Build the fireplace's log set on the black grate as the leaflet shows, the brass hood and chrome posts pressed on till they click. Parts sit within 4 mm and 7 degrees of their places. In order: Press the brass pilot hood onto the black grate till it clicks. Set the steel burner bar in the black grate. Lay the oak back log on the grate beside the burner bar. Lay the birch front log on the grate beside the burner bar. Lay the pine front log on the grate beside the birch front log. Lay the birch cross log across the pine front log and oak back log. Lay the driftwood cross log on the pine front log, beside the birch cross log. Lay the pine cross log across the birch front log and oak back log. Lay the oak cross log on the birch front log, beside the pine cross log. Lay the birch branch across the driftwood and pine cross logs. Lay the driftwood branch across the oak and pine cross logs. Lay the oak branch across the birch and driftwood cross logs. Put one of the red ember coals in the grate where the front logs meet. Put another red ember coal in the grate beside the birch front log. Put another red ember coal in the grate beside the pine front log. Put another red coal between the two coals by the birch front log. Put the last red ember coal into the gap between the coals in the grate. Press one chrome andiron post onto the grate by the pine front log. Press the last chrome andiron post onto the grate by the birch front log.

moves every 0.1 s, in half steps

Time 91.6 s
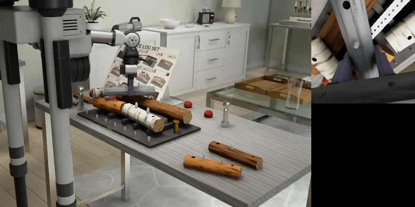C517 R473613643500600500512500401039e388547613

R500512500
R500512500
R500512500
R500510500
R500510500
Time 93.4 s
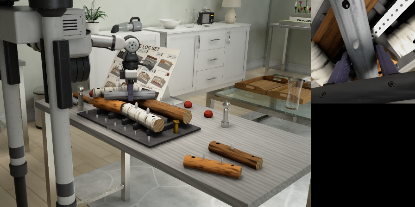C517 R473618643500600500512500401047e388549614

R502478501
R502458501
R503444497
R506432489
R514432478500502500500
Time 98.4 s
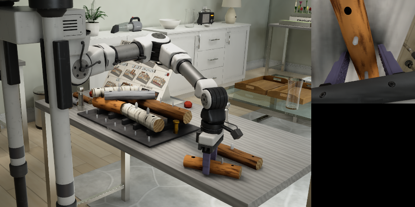C517 R542638522500600500456500410048e499555598

hold
R500500500500500500460
hold
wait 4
R498494506501498498500
R493486513501496498500
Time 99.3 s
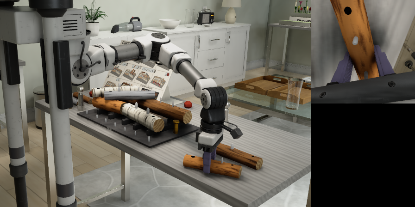C517 R542638522500600500457500410039e499555598

R487470523500492500500
R482456534500488500500
R475438551500484500500
R470428561500480500500
R465418568499478502500
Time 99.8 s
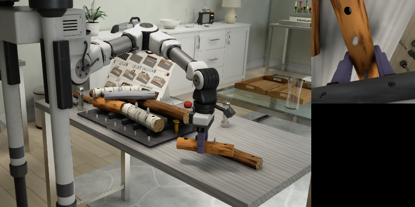C517 R536624534501600500469500405039e489547606

R462418569499476502500
R462420571500476500500
R462426576500474500500e409464540
R460438581500474500500e404474538
R456454586499472502500
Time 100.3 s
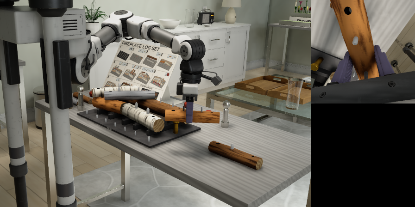C517 R526606553501600500490500400039e466537617

R452470591501470503500
R450482597501468503500
R449492601500468500500
R448498604500466500500
R446500604500466500500
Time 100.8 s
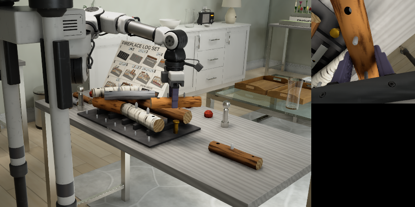C517 R514603577500600500518500402039e439535623

R448500604502466501500
R448500604500466500500
R448500604500466500500
R446500604500466500500e413514488
R447502602502466501500e424512486
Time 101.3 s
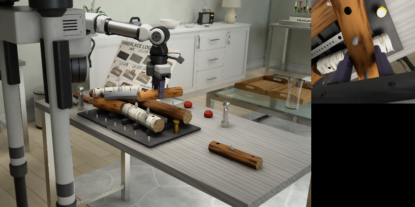C517 R500603603501600499546499411039e414536621

R451506595502470501500
R458512583502474501500
R468516565500480500500
R477518547500484500500
R486516527500490500500
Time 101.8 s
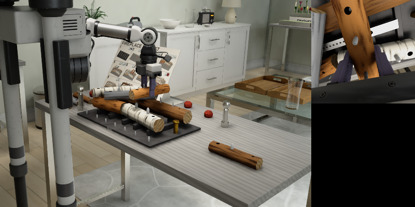C517 R492607620500600500562499422039e402539618

R493514513
R499508504
hold
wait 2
R500500500
R502504501
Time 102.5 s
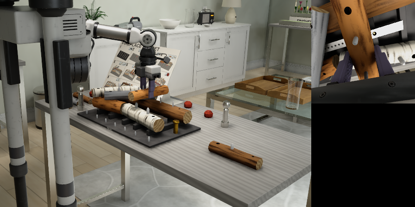C517 R491609621500600500563500422039e401540618

R502508501502500501500
R502508501
R502508501
R500510500500502500500
R500512500
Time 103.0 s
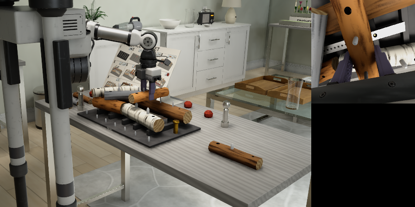C517 R492611621500600501562501422039e402541618

R501512498
R501512498
R500512500
R499514502
R499512502
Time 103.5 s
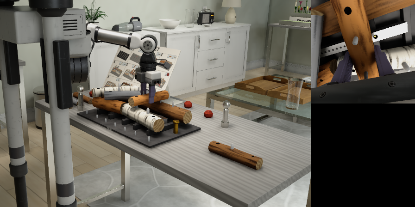C517 R491614621500600500562500422039e402542619

R500510500
R502512501
R500512500
R500512500
R500508500
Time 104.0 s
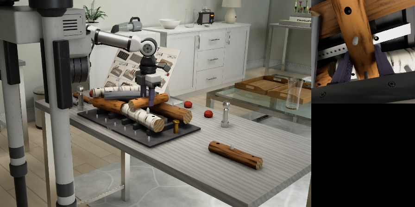C517 R492617621500600500562500422039e402544619

hold
hold
R500500500
hold
hold
hold
R500500500500500500510
R500502500500500500509
R502502501
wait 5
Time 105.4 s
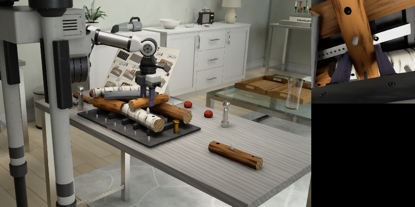C517 R492617621500600500562500422048e402544619

hold
hold
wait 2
R500490500
R501478498
R501458498
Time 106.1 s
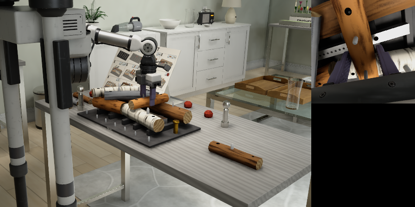C517 R492616621500600500562500422048e402543619

R501442496498500499500
R510430491498504499500
R520432480499510502500
R537450462499520502500
R550472448500528500500
